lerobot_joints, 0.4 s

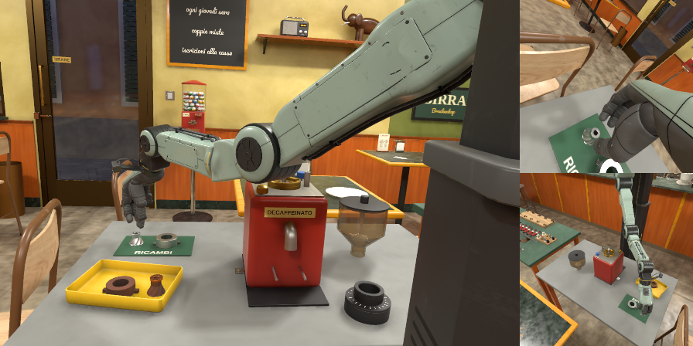R joints -55 48 45 -8 -58 13, 538 648 78, -1 -1 -100, 72 69 -1, 32, tips 19 31 149, 31 82 150, 8 81 150, -13 49 79. Torso joints 595. Camera -325 216 418, 97 11 -21, 12 -99 5
{"j1.pos": -55.1, "j2.pos": 48.3, "j3.pos": 44.9, "j4.pos": -7.8, "j5.pos": -57.5, "j6.pos": 13.1, "grip.pos": 28, "thumb_x.pos": 18.9, "thumb_y.pos": 30.8, "thumb_z.pos": 148.5, "index_x.pos": 30.8, "index_y.pos": 81.9, "index_z.pos": 149.8, "middle_x.pos": 7.8, "middle_y.pos": 81.5, "middle_z.pos": 149.9, "ring_x.pos": -13.4, "ring_y.pos": 48.7, "ring_z.pos": 79.5, "t1.pos": 595.0}

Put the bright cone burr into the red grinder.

{"j1.pos": -54.8, "j2.pos": 49.5, "j3.pos": 42.2, "j4.pos": -7.5, "j5.pos": -55.4, "j6.pos": 12.4, "grip.pos": 27, "thumb_x.pos": 19.1, "thumb_y.pos": 31.3, "thumb_z.pos": 148.5, "index_x.pos": 30.8, "index_y.pos": 81.2, "index_z.pos": 149.8, "middle_x.pos": 7.7, "middle_y.pos": 81.0, "middle_z.pos": 149.9, "ring_x.pos": -13.4, "ring_y.pos": 48.7, "ring_z.pos": 79.6, "t1.pos": 595.0}
